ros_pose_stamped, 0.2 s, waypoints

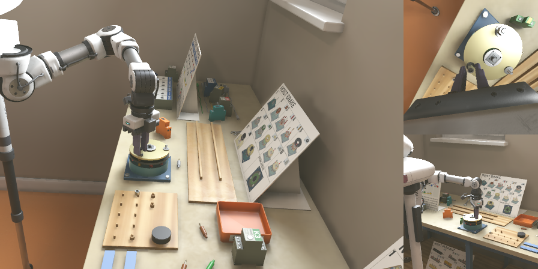R 655 -154 104, 0 0 -100, 66 75 0, 21. Base. Camera 692 -1167 684, 13 88 -45, 99 -9 11
pose: {position: {x: 0.6554, y: -0.1545, z: 0.1036}, orientation: {x: -0.355, y: -0.935, z: 0.000, w: 0.001}}
gripper: {position: 0.0210}
base: {forward: 0.0000, left: 0.0000, turn_left: 0.000}

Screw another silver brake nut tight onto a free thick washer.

pose: {position: {x: 0.6554, y: -0.1544, z: 0.1036}, orientation: {x: -0.110, y: -0.994, z: 0.000, w: 0.002}}
base: {forward: 0.0000, left: 0.0001, turn_left: 0.000}
